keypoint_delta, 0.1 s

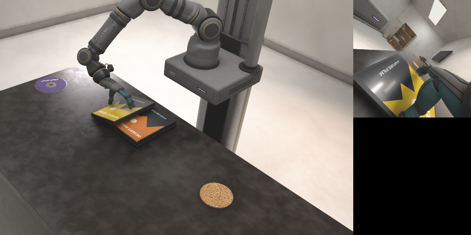R -118 848 1197, 29 92 -27, 67 -40 -63, 81, tips 13 -26 94, 18 106 93, 4 106 95. Camera 879, 6 59 80, 100 -10 0

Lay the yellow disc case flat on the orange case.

R511496489477498521482522514t500502501i500496502m500498501
